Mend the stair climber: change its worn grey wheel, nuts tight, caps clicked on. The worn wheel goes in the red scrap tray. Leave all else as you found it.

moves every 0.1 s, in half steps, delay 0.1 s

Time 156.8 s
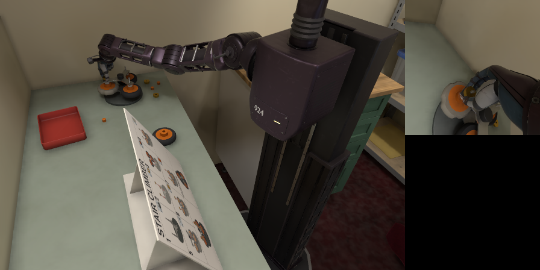C540 R398658529501600500439500579020t514524604i520557605m505556605r492534552l483533547e477618490

R503496500499390501500t500518494i499491498m500492497r500500498l500500498
R501496499499404501500t500519493i499490497m500491496r500500498
R500498497500420500500t500514496i499493498m500493498
R500496497500450503500t500505499i499498500m500498500r500500501
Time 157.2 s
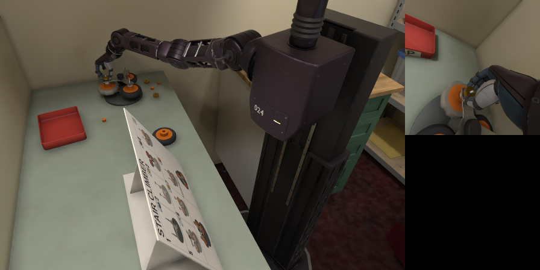C540 R398658530501600500402501519019t515525604i520556605m505556604r492533550l482533545e481615495

R501496499500486503500t500499500i500502500m500502500l500500501
R503498497500534500500t499497500i500504500m500504500
R503498497501570499500
R504500496500594500500i500501500
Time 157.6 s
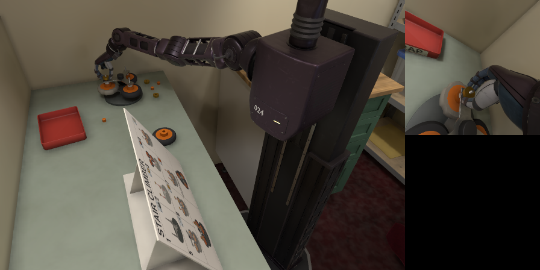C540 R398658530501600500402501520025t514521605i520559605m505558605r492533551l482533546e479612495

R503498494500610500500
R500498494500614500500t498504500i500496500m500496500r500500505l500500504
R499498496501604501500
R499500496501594501500i500496500m500496500
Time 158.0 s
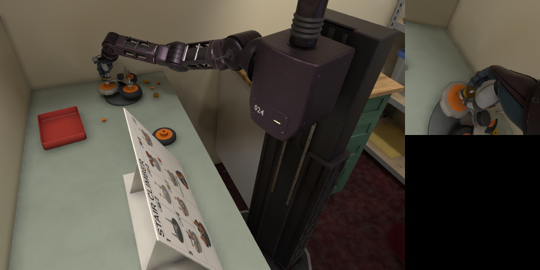C540 R398658530501600499440501580023t513522605i520558605m505558605r492533554l482533548e479617493

R502498496500578500500t501502499i499500500m501500500
R503496497500546500500t503511497i499497499m500497499r500501498l500500499
R503498497500506500500t504519494i499494498m500493497r500500497l500500498
R504500499500462500500t502514496l501500498
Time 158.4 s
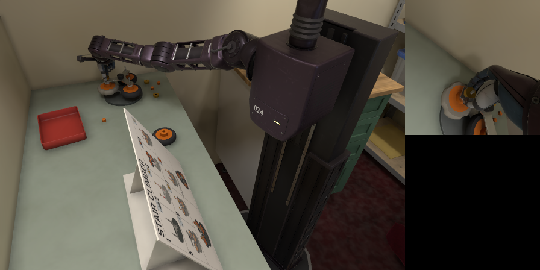C540 R398658529500600500480500598020t513524604i520556605m505557605r492534555l482533549e469612484

R506498500500430500500t501514496m500492497r500500498l501501498
R504498502500410500500t500516495i499493499m500491497r500500498l501501498e562526549
R504498502500394500500t500518494i499492498r500500498l500500498
R503498500500388500500t499520493m499491496r500500498l500500498
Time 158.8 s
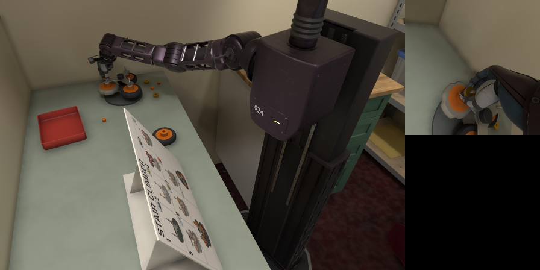C540 R398658529500600500436501577018t515524604i520555605m505556605r492534552l483534547e478617491

R503498500499396501500r500500498l500500498
R503498500499408501500t499519493r500500498
R500498500500422503500t499514496i499495499m500494498
R500498500501450501500t500504499i500498500m500498500r500500501
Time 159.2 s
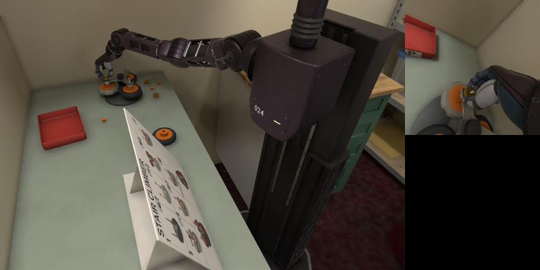C540 R398658529501600499402501518018t515525604i520555605m504556604r492534549l482534545e481614496

R501498499501488501500t500499500i500501500m500502500l500500501
R501498499500536500500t499497500i500503500m500504500
R504498499500574500500i500504500m500504500
R504498496500596500500m500502500
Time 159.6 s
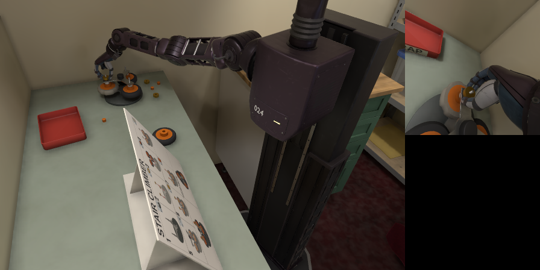C540 R398658530501600500402501520024t515521605i520557605m505558605r492534550l482534545e479612495

R503498494500612500500i500501500
R500498494500614503500t498504500i500495500m501496500r499500505l500499505
R499498496501602501500
R500498497500586500500i500495500m500496500
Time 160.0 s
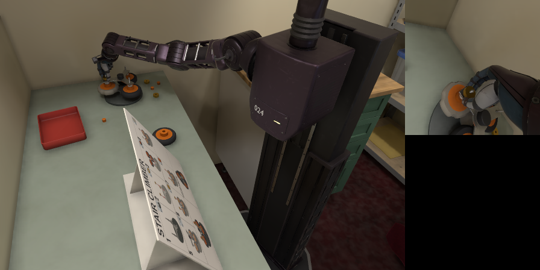C540 R399658529500600500441500581023t514522605i520557605m505557605r492533553l482533548e480616494

R501498499500576500500t500504499i499499500m500499500
R503496497500548500500t501512497i499496499m500495498r500501498l500500498
R504496496500514500500t503520493i498493497m500492496r500500497l501500498
R503498497500470500500t503520493i499491497m499490496l501500498e526522517
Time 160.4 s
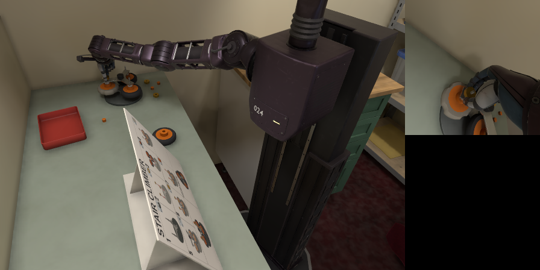C540 R398658529500600499481501598020t512524604i520556605m505557605r491534554l482533549e469612484

R506498500501436501500t503520493i499490497m499489496r500500498l501500498
R506496500501414501500r500500498e558536545
R506496500500398500500r500500498l500500498
R503498500500384500500t499519493r500500498l500500498
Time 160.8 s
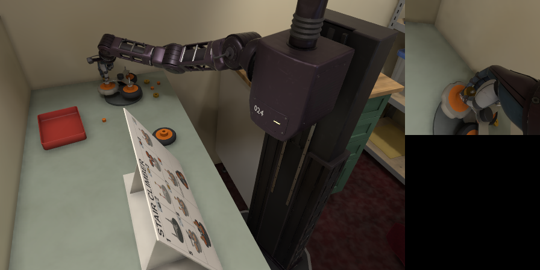C540 R398658529500600500440501580017t516525604i520555605m504556605r491534552l483533547e477617490

R503496500501390501500
R503496500500406503500t498519493r500501498l500501498
R500496500499418501500t498515495i498492498m500492497r500500498l500500499
R500496500499444501500t499506498i499497499m500497499r500499500
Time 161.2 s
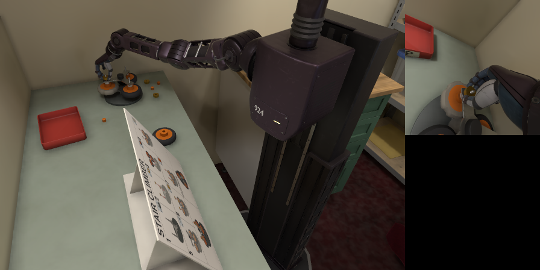C540 R398658530501600500402501521017t516525604i520555605m504556605r492534549l482533545e481616495

R501496499501480501500t500499500i500501500m500501500r500500501l500500501
R503496497501528501500t500498500i501503500m500504500r500500501l500500501
R504498499500568500500t499497500i501504500m500505500e532548506
R506498497500592500500m500503500
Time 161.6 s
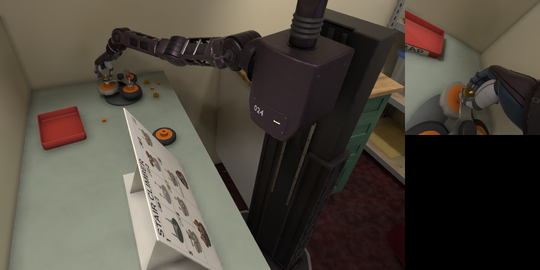C540 R398658530500600500402500518023t517522604i521557605m504558605r492534550l482533545e479612495

R502498496500610500500i500502500m500501500
R500500494500618500500t496504500i499496500m501496500r500500506l501500505
R499498496501612501500
R499498496501598501500i499496500
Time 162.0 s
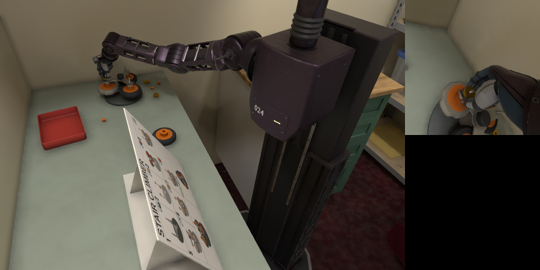C540 R399658530500600499441501580023t514522604i521558605m505558605r492533553l482533548e479618492

R500496497500578500500t500502499i499500500m501500500l500500501
R503496497500542500500t502510497i499496499m500496499r500501499l500500499e460466472
R504498496501502499500t503518494i499493498m500492497r500500497l500500498
R504498499500458500500t503516495m499493497e536524530
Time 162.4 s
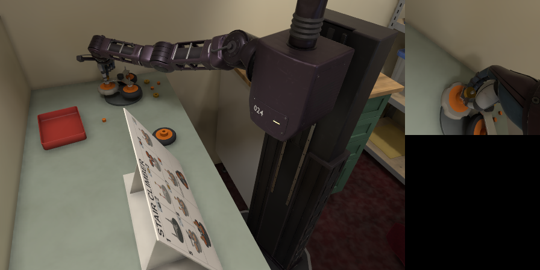C540 R398658529500600499480500598021t512523604i520556605m505557605r492534555l482533549e468612483

R506496500500426500500t503514496r500500498l501500498
R504496502500406500500m500494498r500500498l501500498
R503496500500390500500t501515496i499492498m500494498r500500498
R501494499499384501500t500518494i499490497m500493498r500500498l500500498
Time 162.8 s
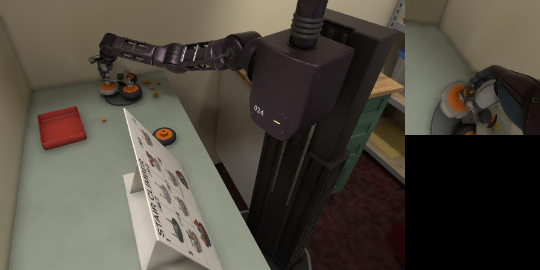C540 R398658530501600500434501575019t515524604i520556605m505555604r492534552l483533547e478617491

R501494499500394503500t500519494r500500498l500500498
R501496499500406503500i498489497r500500498
R500496497499426501500m500493497r500500498l500500498
R500494497499460501500r500501498
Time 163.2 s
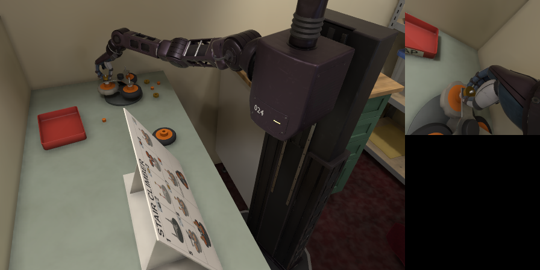C540 R398658530501600500401501515019t515524604i520556605m505555604r492533550l482533545e481614495

hold
R503496497501498501500
Rt499520493i499490497m500494498r499501499l500501500
hold
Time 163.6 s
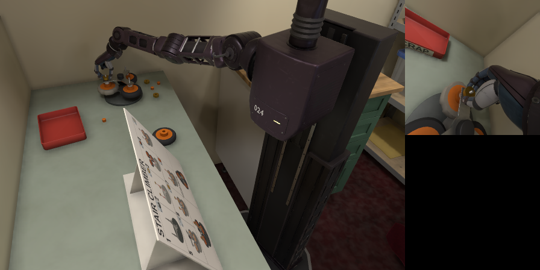C540 R398658530500600500400500503019t515524604i520556605m505555604r492534548l482533544e477610494

Rt499516495i499492498m500495499
Rt500506498i499497499m500498499r501500500
R502496496500506500500t500499500i500501500m500501500l500499500
R502496496500534500500t500497500i500503500m500503500
R503498497500568500500t500497500i500504500m500504500
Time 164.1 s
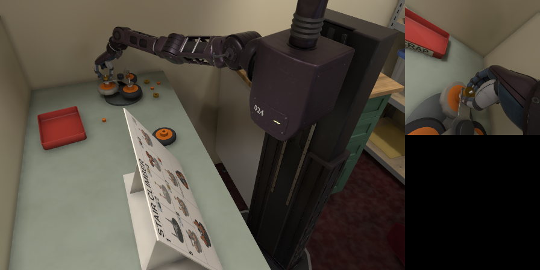C540 R398658530500600500400500504021t515522604i520557605m505555604r492535548l482534544e477610495

R504500496500592500500i500502500m500502500
R503500494500608500500e495526483
R500500494500614500500t498505500i500495500m501497501r499499508l501500507
R499500496501606501500
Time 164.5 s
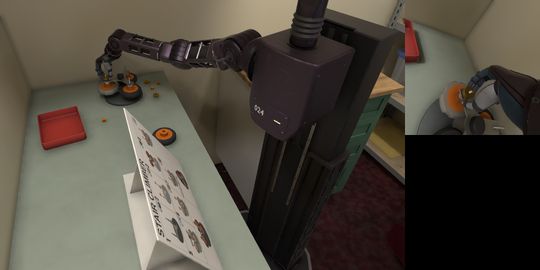C540 R399658530501600500418501557027t515520604i520560605m505558604r492535548l482533543e482617495

R500500497500592500500i500495500m500496500
R502500496500580500500t501505499i500499500m500499499r500500501l500500501e435458451
R503498497500554500500t503514496i499496499m500496498r500500498l500500498
R506496500501520499500t503520493i499492497m500491496
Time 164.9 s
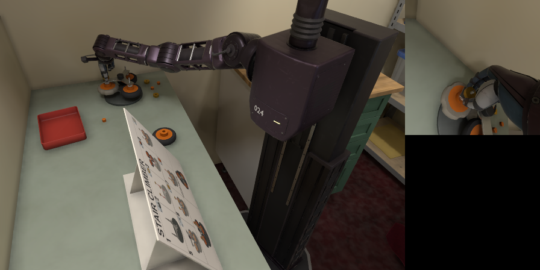C540 R398658529500600499470501596021t512523605i520556606m505557605r492534555l482533550e471614486

R506498497500474500500t502516495i499494498r500500497l501500498
R506496500500440500500t502513496m499491497l501500498e551528543
R507494502500422500500t501516495i499493498m499490497r500500498
R506494500499406501500t500519494i499491498m500490497r500500498l500500498
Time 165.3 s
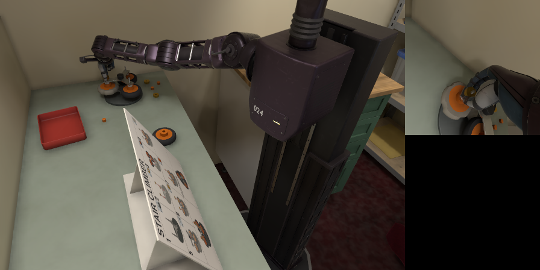C540 R398658529500600500462500593018t515525604i520555605m505556605r492534552l483533547e474614489

R504494499500390500500t498520493i499491497r500500498l500500498
R503494500500390500500m500490496r500500498
R503494500499402501500t497519493r500500498l500500498
R501494499499412501500t497518494
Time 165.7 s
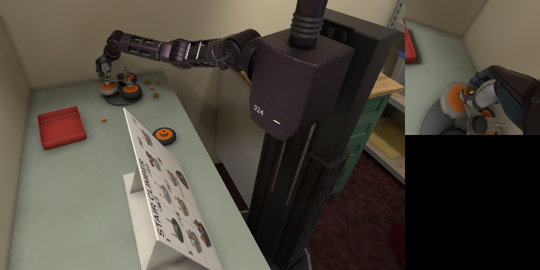C540 R398658529501600500412501547017t517525604i521555605m505555605r492534550l482533545e482615496

R501494499500436503500t498509497i499496499m500495498l500501500
R501494499500468503500t501500500i500501500m500501500r500500501l500500501
R501494499501514501500t500498500i500503500m500503500
R504496499500558500500t500497500i500505500m500505500e529538508
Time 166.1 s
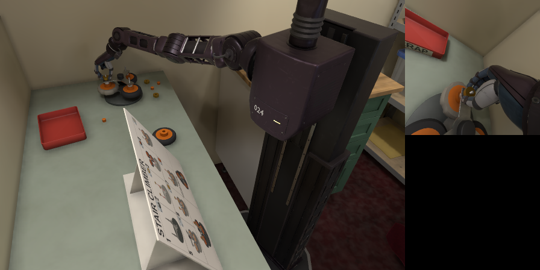C540 R398658530500600500400500505019t517523605i520555605m505555605r492533549l482533544e478609495

R506500497500586500500
R503500497499602501500i500502500
R500500494500614500500t496504500i499497500m500497500r500500506l500500505
R499498496501610501500m500495500
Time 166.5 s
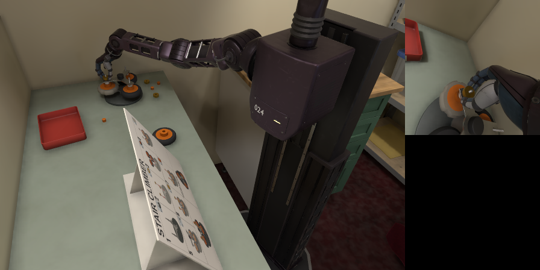C540 R399658530501600499415501552027t517521605i520560605m505560605r492533550l482533545e482616496

R500498497501596501500i500496500m500495500
R502500496500584500500t499500499i500496500m500496500
R503498497500562500500t501506498i500499500m500498499e445464458
Rt502515496i499496499m500495498r500500498l501500498
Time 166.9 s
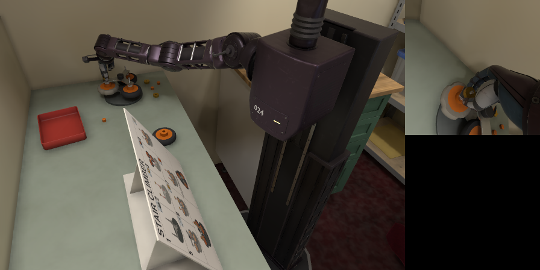C540 R398658530500600499468501595022t512522605i520556605m505556606r492533555l482533550e472614487

R503498497500488500500t503521493i498492497m500490495e508504509
R503498497500450500500t503520494i499493498m500492497r500500497e540532528
R504496499500426500500t503520493i499491497m500491496l500500498
R504496499500408500500r500500498e556526543
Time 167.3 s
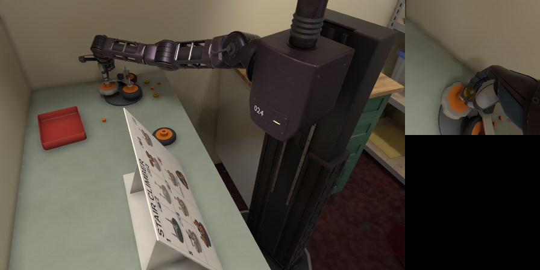C540 R398658529500600500467500594019t513524604i519556605m505556605r492533553l483533548e472614488

R503496500500390500500r500500498l500500498
R503494500499384501500r500500498l501500498
R503494500500396503500
R500498497500408500500r500500498l500501498
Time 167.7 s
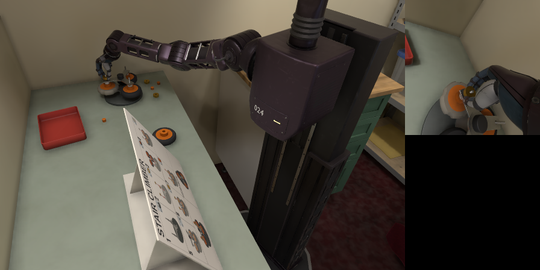C540 R399658530501600499413501550019t514525604i520557605m505556605r492533551l482533546e482617495

R500498497501432501500t501510498i499495499m500495499r500500499l500500499
R500496497501464501500t500501500i500501500m500500501r500500501l500500501
R502498496500508500500t500498500i500503500m500503500
R503500497500554500500t500498499i500504500m500504499e525540504
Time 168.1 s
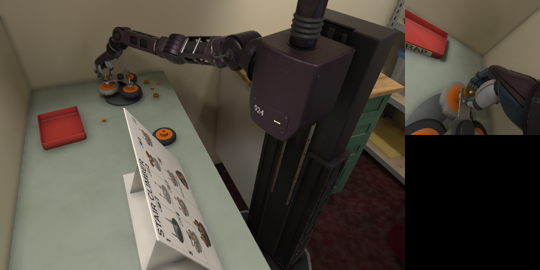C540 R398658530500600500400500505021t514523605i520557605m505556605r492533550l482533545e478610495

R504502496500584500500i500502500
R504500496500602500500i500499500
R503500494501614499500t499501501i500499501m500499501r500500503l500499503
R502500496503612500500t499503501i500497501m500497501r499501505l500499504
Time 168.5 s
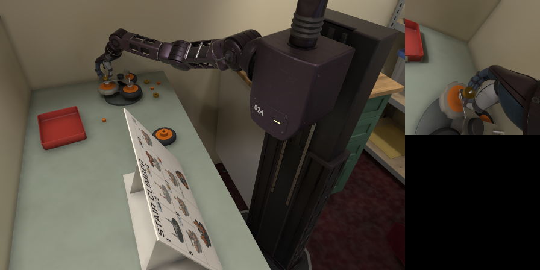C540 R399658530500600499414501551026t514521604i520559605m505559604r492533551l482533546e482617495

R499498496501602501500t499504500i500496500m500496500
R499498496500588500500t500501500i500498500m500499500
R501496499500562500500t501509498i499496499m500497499r500500499e445460458
Rt502517495i499493498m499493498r500500497l500500498
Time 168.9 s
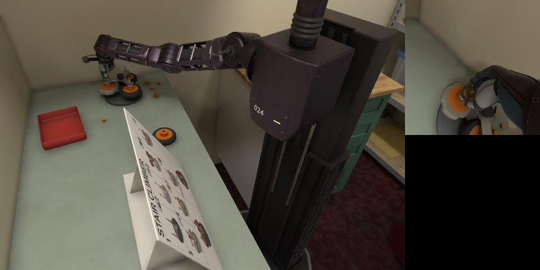C540 R398658529500600499468501595022t512522605i520557606m505557605r491534555l482532550e472615486

R504498499500482500500t502520493i499490497m499491496l501500498
R504498499500442500500r500500498l501501498e547532536
R506496500500418500500t501519493i499490497m500489496r500500498l501501498
R507496502500400500500r500500498
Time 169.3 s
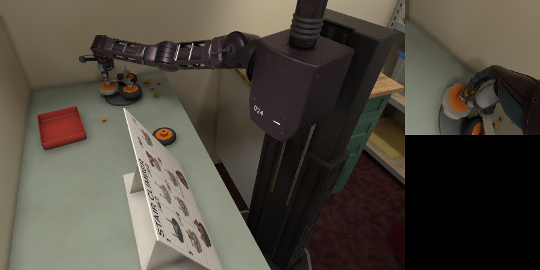C540 R398658529500600499464501593018t513525604i520555605m504557605r491534553l483533548e473615487

R506496500500384500500r500500498l500500498
R503496500500386500500m500490496r500500498l500500498
R501496501500400503500
R500496500500412503500r500501498l500501498
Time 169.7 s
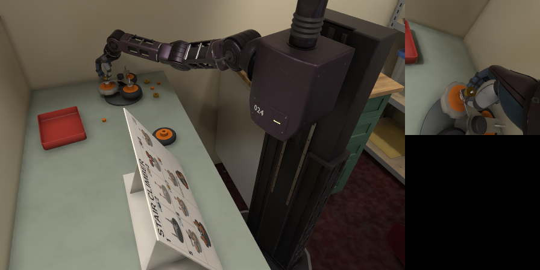C540 R398658529501600499411501545018t514525604i521555605m505556605r492534550l482533545e482616495

R500496500500438503500
R503494500
R503494500t500520493m500491497r500501499l500501499
hold
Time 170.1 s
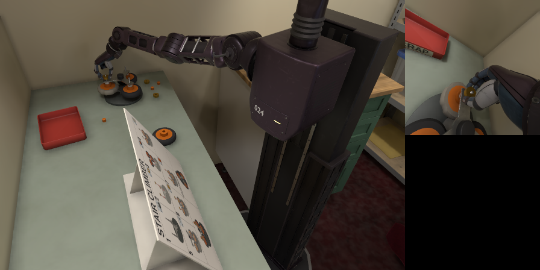C540 R398658530500600500400500504018t514524604i521554605m505556605r492535548l482534543e477609494

hold
R503480497500530500500
R501462499500562500500t499518494i498493498m500492497r500501499e535534514
R503454497501566501500t499515495i498494498m500493497e528526512
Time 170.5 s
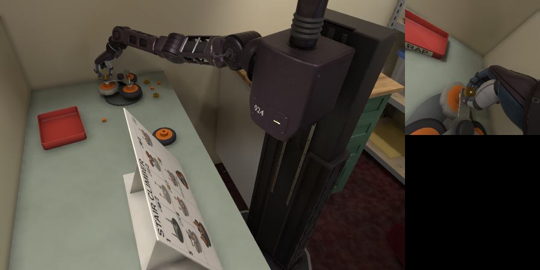C540 R398657530501600499400501510018t514524604i521554605m505556605r492535548l482535543e479611495

R500462492501540501500t499514496m500494498e511504506
R498480474i499495499
R495500453500504500500t500513497
R493522433t501512497
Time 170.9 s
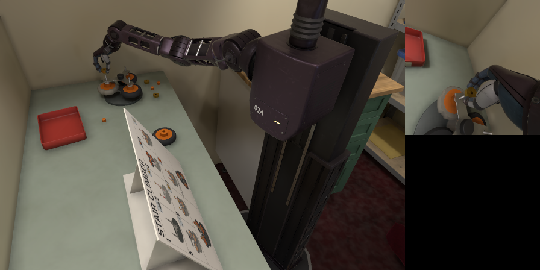C540 R398650528500600500408500539019t512524604i520554605m506557605r492536547l482535543e483614497

R489542420500502500500
R489560417
R489572420499502501500
R490578427
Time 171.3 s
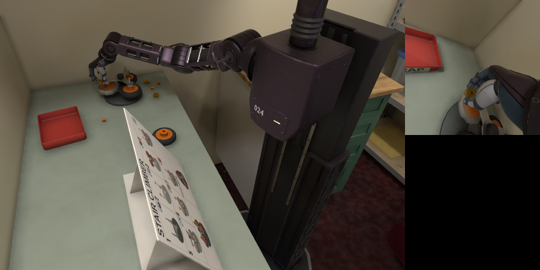C540 R396657514500600501409500541019t512524604i520555605m506557605r492536547l482535543e484621494

R492576442500502500500
R496570455
R498558472
R499546484499500501500
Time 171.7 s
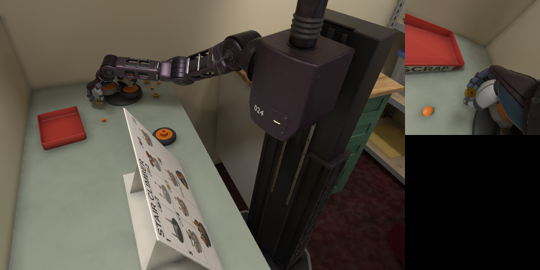C540 R394673502500600500409500542019t512524604i520555605m506557605r492536547l482535543e483629487

R502532493
R503520497
R503510500
R503504500
